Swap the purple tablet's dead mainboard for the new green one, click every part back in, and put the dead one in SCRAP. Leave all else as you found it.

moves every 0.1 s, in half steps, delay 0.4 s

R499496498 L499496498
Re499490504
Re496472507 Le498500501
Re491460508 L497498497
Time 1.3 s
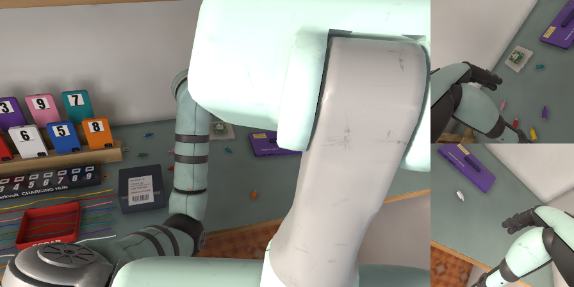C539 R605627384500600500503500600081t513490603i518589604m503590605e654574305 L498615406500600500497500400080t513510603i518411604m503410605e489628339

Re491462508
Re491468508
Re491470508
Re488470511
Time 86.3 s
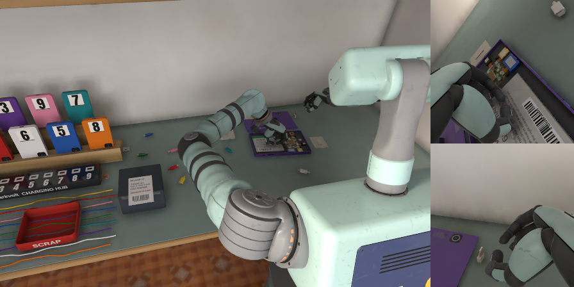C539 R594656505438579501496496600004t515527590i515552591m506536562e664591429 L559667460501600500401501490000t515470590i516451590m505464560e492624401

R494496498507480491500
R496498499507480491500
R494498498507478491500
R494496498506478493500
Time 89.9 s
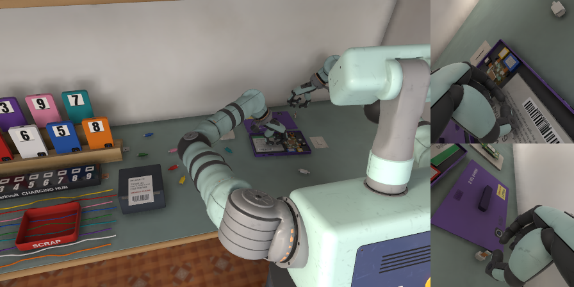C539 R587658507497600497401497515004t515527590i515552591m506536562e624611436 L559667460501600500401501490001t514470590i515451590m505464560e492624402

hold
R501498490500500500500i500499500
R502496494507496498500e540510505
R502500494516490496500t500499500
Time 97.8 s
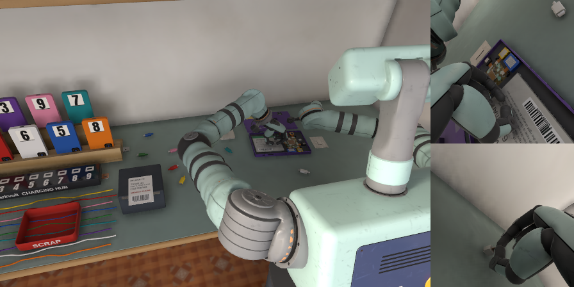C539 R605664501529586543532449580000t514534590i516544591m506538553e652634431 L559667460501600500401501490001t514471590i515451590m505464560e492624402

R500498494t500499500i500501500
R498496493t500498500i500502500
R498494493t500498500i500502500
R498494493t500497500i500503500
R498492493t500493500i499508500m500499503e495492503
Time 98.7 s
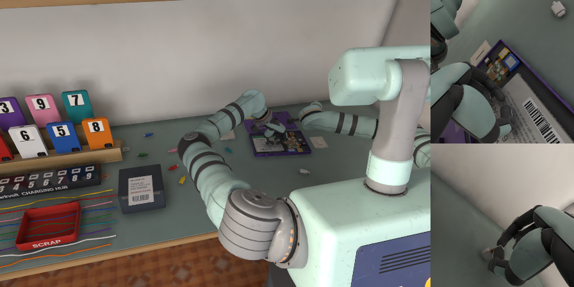C539 R604663500529586543532449580000t515530590i516547592m506538553e652633431 L559667460501600500401501490001t514471590i515451590m505464560e492624401

R499494496491490504500
R499494496486484506500m500500502
R500492494481482507500
R499492496477480508500
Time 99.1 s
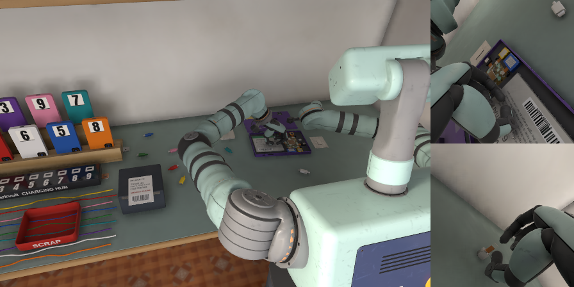C539 R604661499529586542532450580007t515525590i515553592m505536560e653633431 L559667460501600500401501490001t514471590i515451591m505464560e493624401

R499494496475478507500
R499494496477476508500
R501494496476476510500
R499492496476476510500
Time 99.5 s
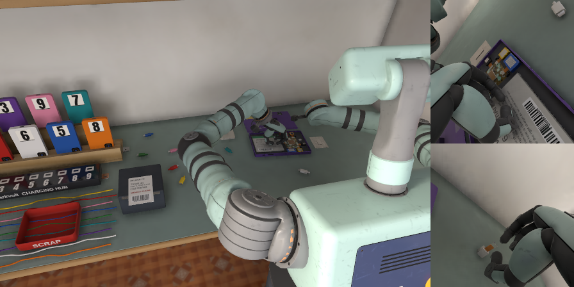C539 R603661498520592535523461589007t515525590i515554592m505536562e658629430 L559667460501600500401501490001t514471590i515451591m505464560e493624401

R500492494476478510500
R499492496477478508500
R499494496479480508500
R499494498483484508500
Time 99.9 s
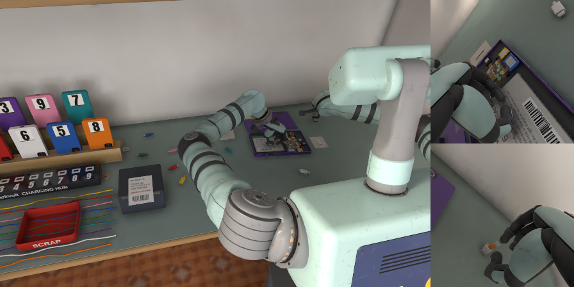C539 R603661497510598520509479597008t515525590i515554592m505536562e664624429 L559667460501600500401501490001t514471590i515451591m505464560e493624401

R499496498488488505500
R499496498493494502500
hold
hold
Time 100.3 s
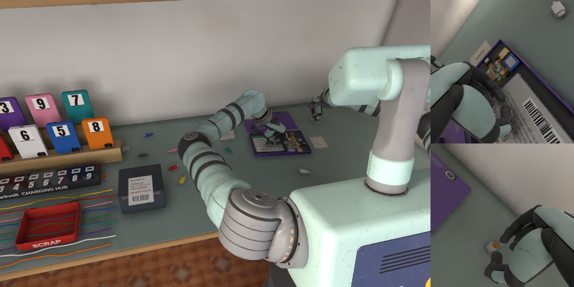C539 R602660496502600504494496600008t515525590i515554592m505536562e666622429 L559667460501600500401501490001t514471590i515451591m505464560e493624401

hold
hold
hold
hold
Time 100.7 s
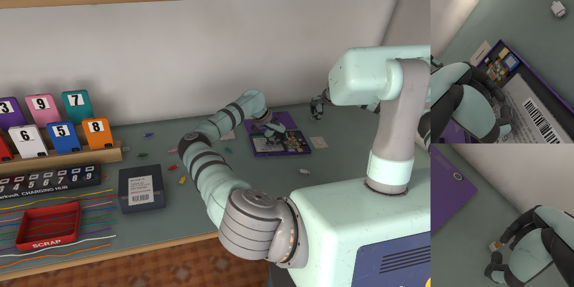C539 R602660495500600500490500599008t515525590i515554592m505536562e666622429 L559667460501600500401501490001t514471590i515451591m505464560e493624401

R498498499
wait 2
R501496498
Rt499494501i499506500
R502496501500504500500
R501498502500508500500t499495500
R501498502500510500500t500498499
R503496503500510500500
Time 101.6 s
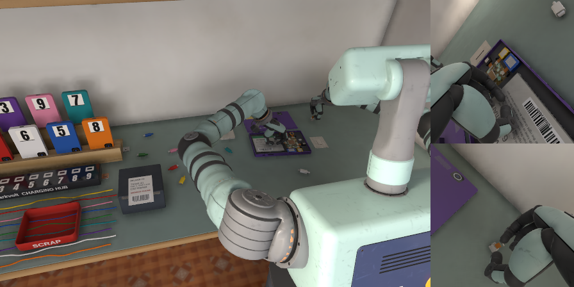C539 R602660496500600500490500599009t514524591i515555592m505536562e666622429 L559667460501600500401501490001t514471590i515451591m505464560e493624401

R503496503500510500500
R501498502500510500500
R501498502500510500500e490494505
R501498502501508498500
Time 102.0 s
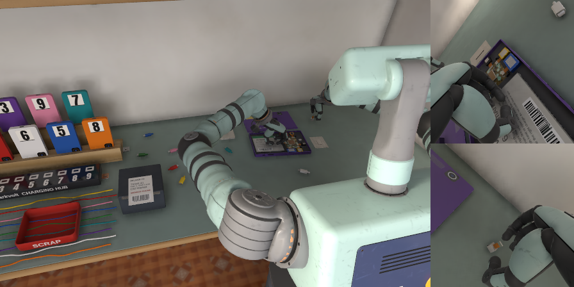C539 R603660497500600500497500600016t514519590i514560592m505536562e665622430 L559667460501600500401501490001t514471590i515451591m505464560e493624401

R503496503502508499500
R503498503502510501500
R501500502500508500500
R500506500500506500500
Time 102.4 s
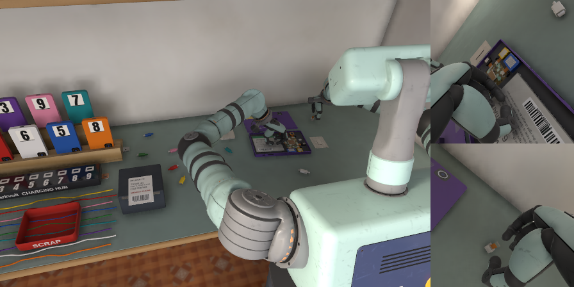C539 R603660498500600500504500600016t514519590i514560592m505536562e664621430 L559667460501600500401501490001t514471590i515451590m505464560e492624401

R501512498
R501516498
R499514498
R497508495
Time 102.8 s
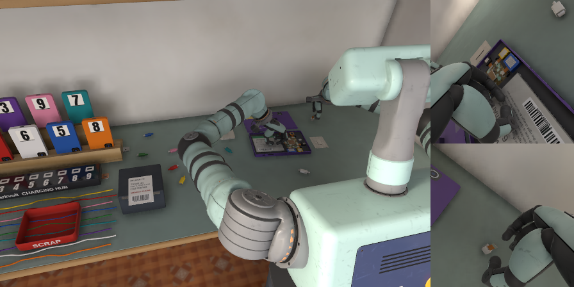C539 R604661499500600500510500600016t514519590i514560592m505536562e662621431 L559667460501600500401501490001t514471590i515451591m505464560e492624401

R500504494
R498500491
R499498489
R497498489
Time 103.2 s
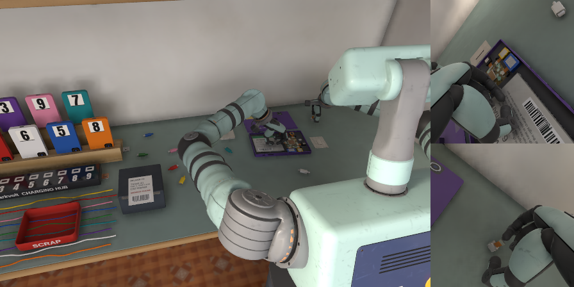C539 R604664498500600500510500599016t514519590i514560592m505536562e662623430 L559667460501600500401501490001t514471590i515451590m505464560e492624401

R497496489
R498496487
R498498487
R498498487
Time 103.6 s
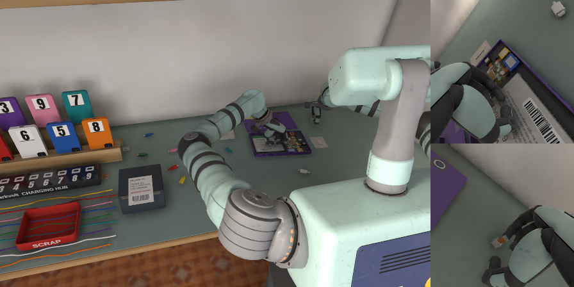C539 R603665497500600501510499599016t514519590i514560592m505536562e663623430 L559667460501600500401501490001t514471590i515451590m505464560e492624401

R497496489
R497496489
R498498487
R497496489
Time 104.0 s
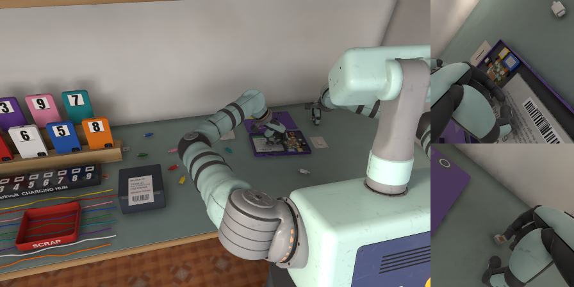C539 R603665494500600501510499599016t514519590i514560592m505536562e664623430 L559667460501600500401501490001t514471590i515451590m505464560e492624401

R498490491
R497488495500498500500
R494490498500492500500
R489488501500484500500
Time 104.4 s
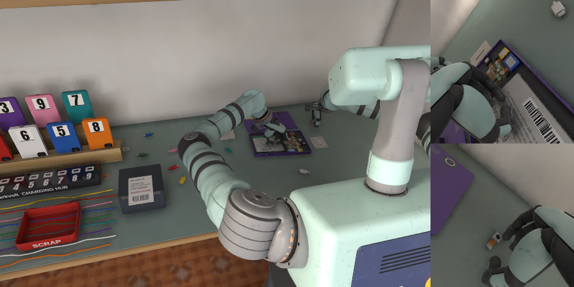C539 R602665492500600501510499600016t514519590i514560592m505536562e665623429 L559667460501600500401501490001t514471590i515451590m505464560e492624401

R487486502500478500500
R487488502500478500500
R489490503500482500500
R491492502500488500500
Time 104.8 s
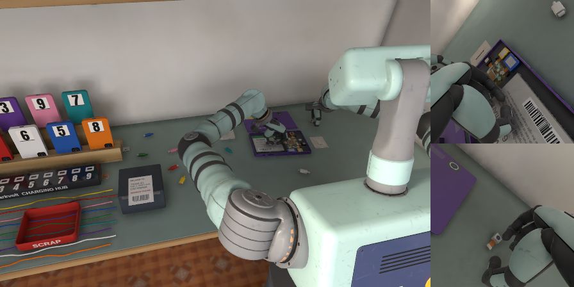C539 R601663492500600500504500600016t514519590i514560592m505536562e665623429 L559667460501600500401501490001t514471590i515451590m505464560e492624401

R496494499
hold
hold
hold
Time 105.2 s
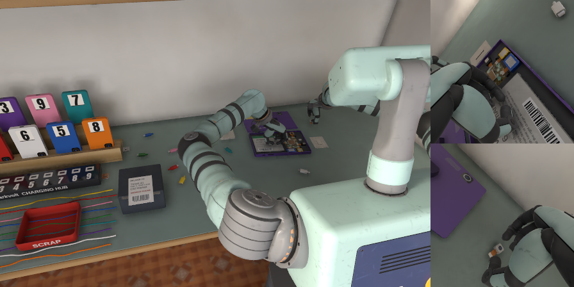C539 R599661493500600500490500600016t514519590i514560592m505536562e665622429 L559667460501600500401501490001t514471590i515451590m505464560e492624401

R495498488t501505500i501495500 L499496496
R490498476 L497496495
R484498460i500495500 L497500495
R478496446t500502500i500496500 L499508496
R470498431t500501500 L499516498
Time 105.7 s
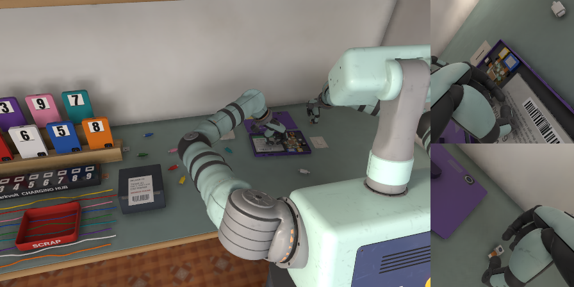C539 R598661492500600500490500599015t514520590i514559592m505536562e665622429 L559667460500600500401500489001t514471590i515450591m505464560e492624401

R464500421t500502500 L499522498
R463502419t499499500i500498499 L499522498t501499501i500500501
R464502423t500501499i501496498m500500499 L499522498t501497500i500502501m500500499
R471506433t500499500i500499500m500501500 Lt501495499i501505500m500500498
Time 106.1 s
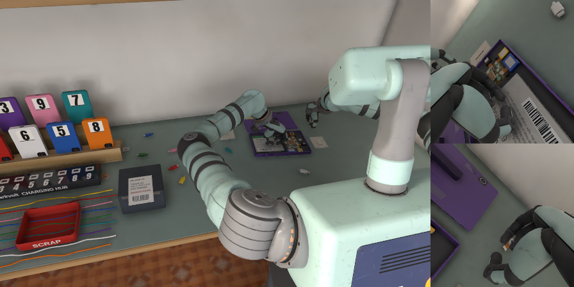C539 R594661481500600501490499599008t515524590i515553592m505536562e666623429 L559667460501600500401501489002t514471589i515450590m505464560e492624401

R477510450t500502499i500498499m500500499 Lt501491498i501508499m500500497
R485516471t500501501i499502501m500500501 Lt502490497i502509498
R495520490498498499500 Lt501494498i501507499m500500497
R499516498i500502501 Lt501499501i500502502
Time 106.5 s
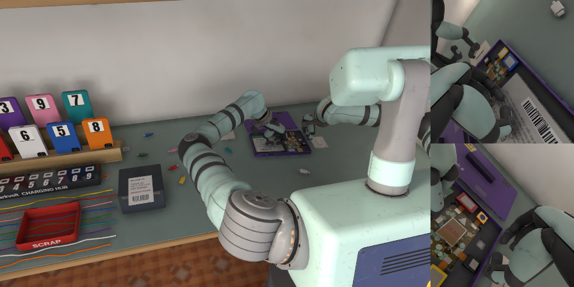C539 R587662464500600501490499599006t514525590i515551591m505536562e663623430 L559667460501600500401501489000t514470588i516451589m505464560e493625401

R498508499 Lt500501501i499500502m500500497
R498502499 Lt500503502i499498503
R498500499 Lt500504503m500499498
Lt500505503i499497504m500499500
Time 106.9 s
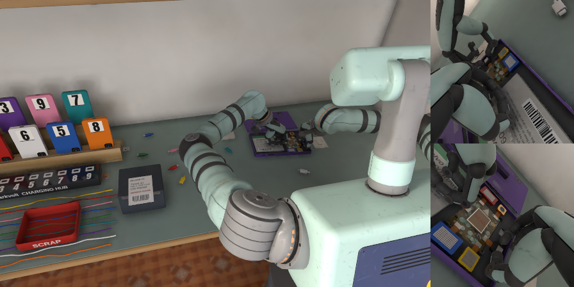C539 R585667460500600500489500599006t515526591i515552592m505536563e663626430 L560668460501600500401501489000t515465586i517455587m505464556e493625401

Li499496504m500500501
Rt500503500 Lt500506504m500500503
Rt500505500 Lm500500503
Li499496505m500500503
Rt500503500 Lm500500503
Rt500502498i500496498m500500499
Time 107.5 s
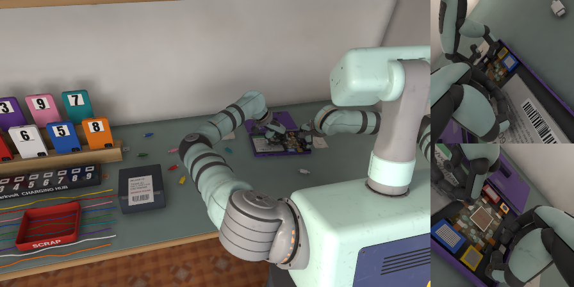C539 R585667460500600500489500599006t515526591i515553592m505536563e662626430 L560668460501600500401501489000t515465586i516455587m505463555e493625401

Lm500500502
Ri501495498m500500498
Rt501503498m500500498 Li499495505m500500501
Rm500500498 Lm500500501
Rt501504498i501495498
Rt501505498i501494498m500500499
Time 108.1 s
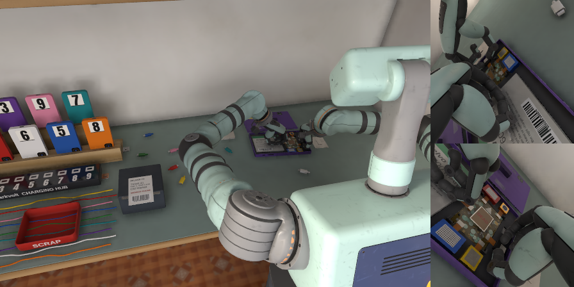C539 R585667460500600500489500599002t515529590i515552591m505536561e662626430 L560668460501600500401501489000t515466587i516454587m505463560e493625401

Ri501493497m500500499
Rt501506497
Rt501507496i501492496m500500499
Rt501508496i501491496
Rm500500499
Rt501509495i502490495
L495518496
Rt501510495i502489495m500500499 L495520496
L495522496
Rt501511494i502488494
R498498499
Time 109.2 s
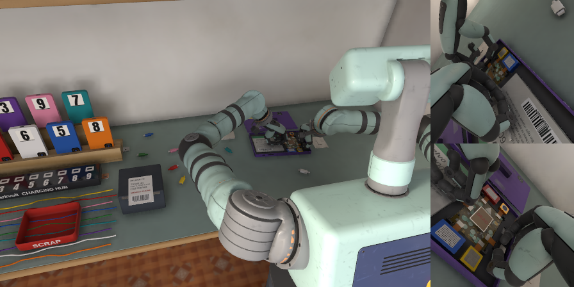C539 R585667460500600500489500599002t515529590i515552591m505537558e663626430 L560668460501600500401501489000t515466587i516454587m505463560e493625401

Rt502513493i503487493
hold
Rt501515492i500486492m500500499
hold
R499500498500500500500t503516490i496486491
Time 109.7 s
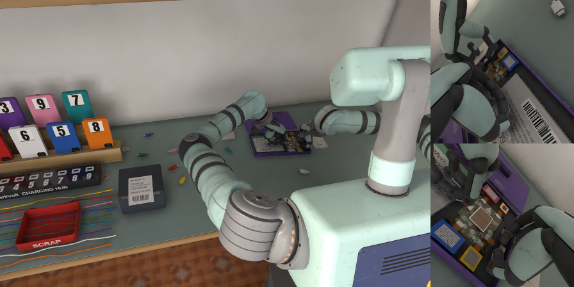C539 R586667461500600500489500599002t515529590i518551592m505537557e663626430 L560668460501600500401501489000t515466587i516454587m505463560e493625401

R502500499
Rt505517489i503484491m500501499
Rt505518488
Ri504483490
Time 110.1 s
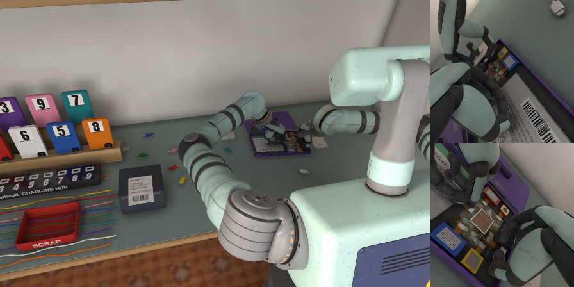C539 R585667460500600500489500599002t512529591i515551591m505537556e662626430 L560668460502600500401502489000t515466587i516454587m505463561e493625401

Rt505519487
hold
Rt506520486i504482489m500500499
hold
Rt506521485i504481488
hold
Rt506522484i504480487
hold
Rt506523483i504479486m500500499
hold
